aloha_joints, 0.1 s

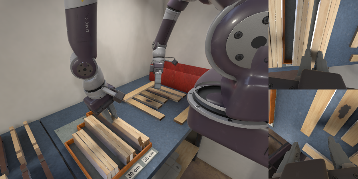R joints 1 53 9 96 30 43 -65, 423 -118 137, -26 34 -90, 57 -70 -43, 63. L joints 19 34 24 111 48 23 -66, 375 226 148, 1 -31 -95, 0 -95 31, 13. Torso joints 862. Base. Camera 31 448 456, 64 -63 -44, -71 -71 -2
[0.328, 0.601, 0.412, 1.940, 0.842, 0.409, -1.144, 0.14, 0.016, 0.919, 0.156, 1.670, 0.522, 0.750, -1.139, 0.67, 0.862, 0.000, 0.000, 0.000]

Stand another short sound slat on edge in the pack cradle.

[0.393, 0.697, 0.273, 1.934, 0.440, 0.298, -0.813, 0.00, 0.005, 1.026, 0.093, 1.493, 0.286, 0.797, -1.135, 0.67, 0.862, 0.000, 0.000, 0.000]
